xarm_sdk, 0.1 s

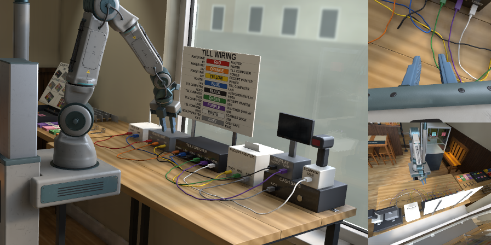R 461 18 1000, 36 17 -92, 44 -90 1, 29. Base. Camera -694 -1531 1410, 61 77 -19, 79 -61 7
arm.set_servo_cartesian([461.3, 17.6, 999.5, 179.5, -23.2, 26.1])
arm.set_gripper_position(223)
base.move(0.0, 0.0, 0.0)

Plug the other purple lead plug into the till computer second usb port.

arm.set_servo_cartesian([455.7, 18.6, 1002.5, 180.0, -23.0, 27.0])
base.move(-0.1, 0.0, 0.0)
